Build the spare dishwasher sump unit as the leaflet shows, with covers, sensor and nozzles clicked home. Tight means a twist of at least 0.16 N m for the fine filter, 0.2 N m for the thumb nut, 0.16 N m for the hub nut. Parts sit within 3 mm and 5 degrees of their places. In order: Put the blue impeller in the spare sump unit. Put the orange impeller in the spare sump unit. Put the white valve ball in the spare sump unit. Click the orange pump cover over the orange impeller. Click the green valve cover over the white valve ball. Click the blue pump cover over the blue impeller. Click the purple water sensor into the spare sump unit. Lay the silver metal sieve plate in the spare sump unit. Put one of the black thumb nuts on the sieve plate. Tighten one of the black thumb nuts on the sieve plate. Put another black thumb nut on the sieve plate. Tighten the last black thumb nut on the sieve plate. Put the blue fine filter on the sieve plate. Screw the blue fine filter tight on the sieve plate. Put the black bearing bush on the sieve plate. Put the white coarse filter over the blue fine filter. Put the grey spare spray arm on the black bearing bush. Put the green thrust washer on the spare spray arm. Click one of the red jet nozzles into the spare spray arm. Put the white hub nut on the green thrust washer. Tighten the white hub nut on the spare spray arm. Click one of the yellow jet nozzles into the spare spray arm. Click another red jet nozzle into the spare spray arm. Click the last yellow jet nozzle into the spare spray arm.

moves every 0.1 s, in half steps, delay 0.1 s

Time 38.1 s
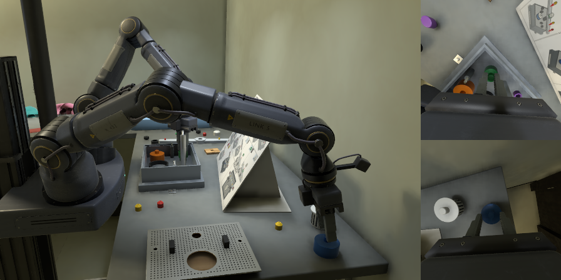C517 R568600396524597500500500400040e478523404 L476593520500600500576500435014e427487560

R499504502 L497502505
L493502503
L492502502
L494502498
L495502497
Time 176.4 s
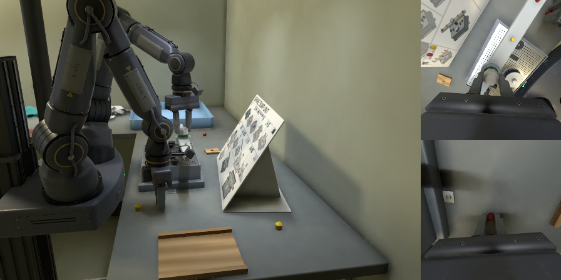C517 R466608443500600500534500406017e436479427 L477571505500600500408500461034e416477541

L499502502500616500500
L499502502500616500500
L499502502500614500500
L499502502500616500500
L499502502500614500500e509504513
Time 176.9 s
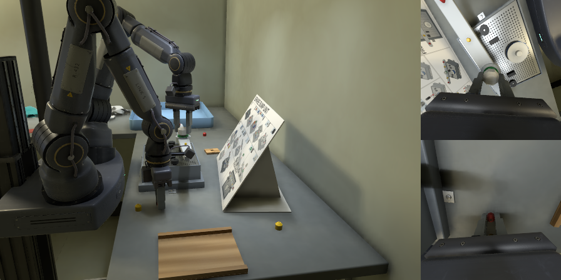C517 R466608443500600500534500406017e436479427 L477571505500600500420500561034e419479546

L499502502500616500500
L497502501500618500500
L497502501500616500500
L497502501500612500500
L497502501500586500500
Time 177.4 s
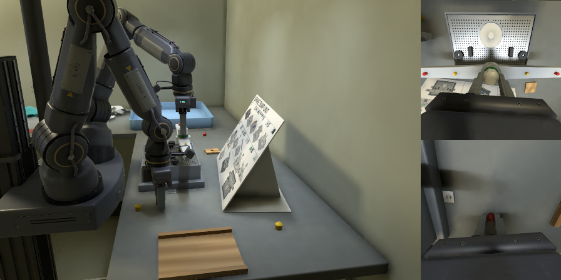C517 R466608443500600500534500406017e436478428 L478571505500600500522500598034e421481550

L497502501500556500500
L497502501500542500500
L497502501500538500500e514512519
L497504501500538500500e533530548
L497504501500536500500e548550569
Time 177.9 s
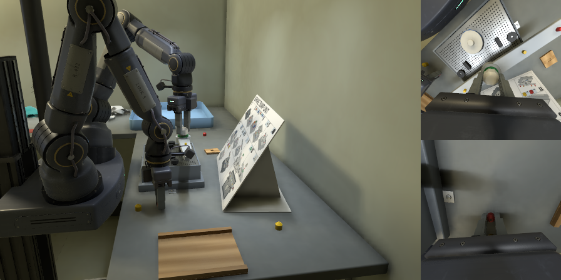C517 R466608443500600500534500406017e437478428 L478571505500600500557500582034e425484556

L497502501500524500500e541544555
L497502501500510500500
hold
hold
L497502501500502500510
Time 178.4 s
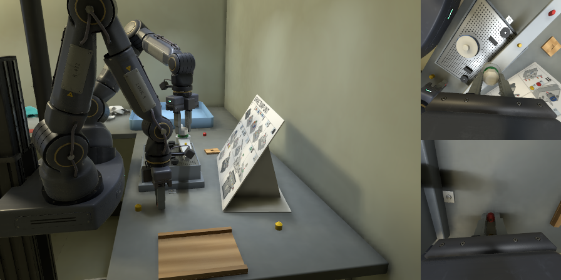C517 R466608443500600500534500406017e436478428 L478571505500600500568500573034e430489563

hold
L497502501500500500500
hold
hold
hold
